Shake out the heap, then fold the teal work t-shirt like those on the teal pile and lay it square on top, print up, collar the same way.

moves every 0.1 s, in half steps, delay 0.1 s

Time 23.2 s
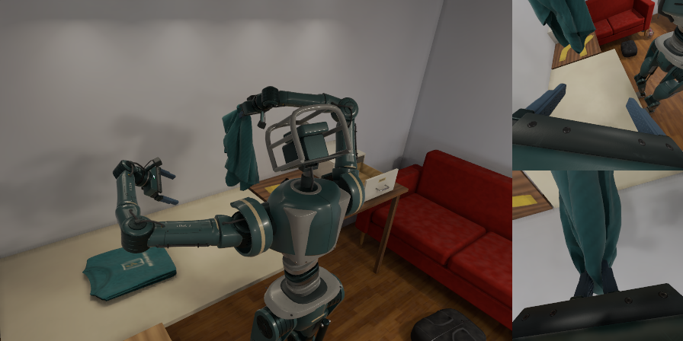C527 R491620600453557567418500443015e590600575 L431678541568555549530540413110e424659445

L517492508502482470500
L516492506502482470500
L516494506503482472500
L517494508503482472500
L517494508502482470500
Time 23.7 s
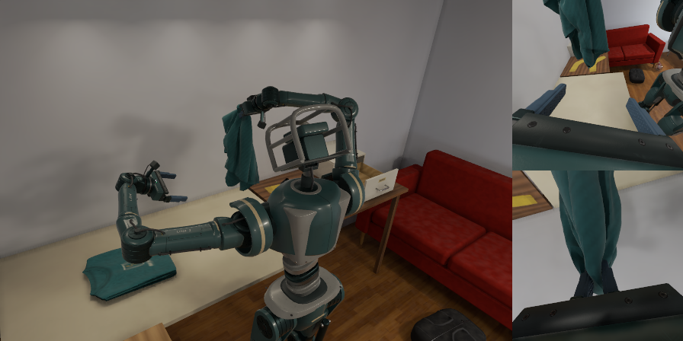C527 R491620600453557567418500443015e590600575 L436676543570535562553531421110e426663439

L514494507502482470500
L514494507502482470500
L514494507504482470500
L514494507504482470500
L512494507502482470500
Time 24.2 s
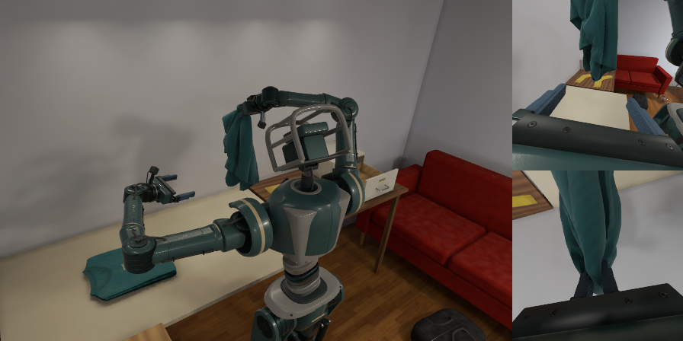C527 R491620600453557567418500443015e590600575 L440674545566515574572516433110e429666433

L512494507502482470500
L512496505503482472500
L507498502502490483500
hold
L500500500500500500500
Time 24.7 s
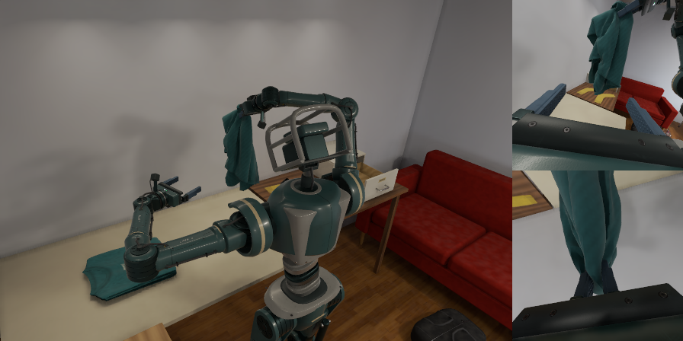C527 R491620600453557567418500443015e590600575 L443673546557500582582500443110e431667429

hold
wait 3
L500498500
hold
hold
hold
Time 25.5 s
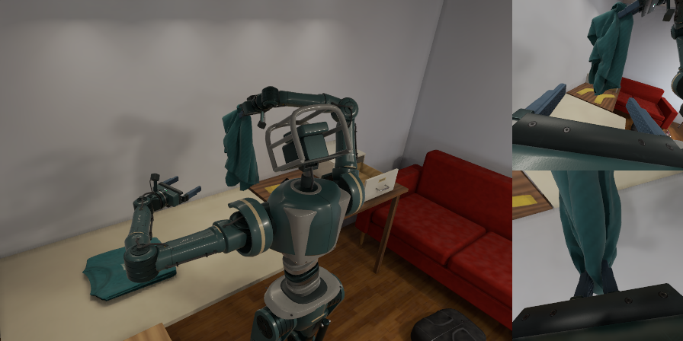C527 R491620600453557567418500443015e590600575 L443673546557500582582500443110e431667429

hold
L515532519510500506467
L531562537518498514500
L538578548521498517500
L538576548522498519500
L538578548524498519500e471512568
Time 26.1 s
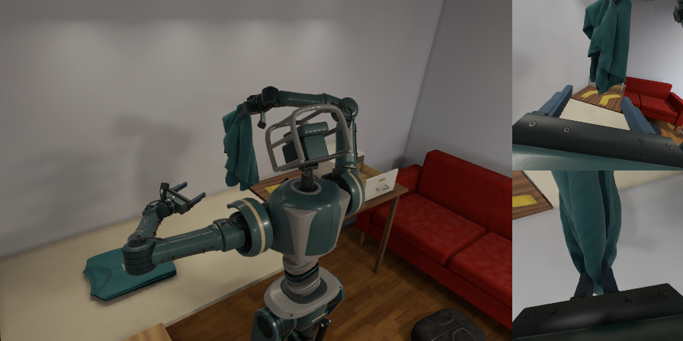C527 R491620600453558567418500443015e590600575 L450687555556495582582517445079e426668438

L537576546524500519500
L535576546522500519500
L535576545521498517500
L531566539519498516500
L527554532516498512500e504564538
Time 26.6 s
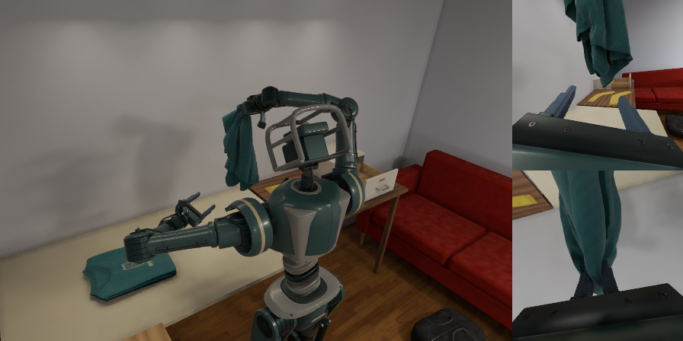C527 R491620600453558567418500443015e590600575 L459707566558487581578540451077e422677457

L527546530516500512478e514582523
L537540538515498510500e524596520
L549528551517498508500e533602530
L555522560516496506500e541602539
L553520560516496506500e547594545
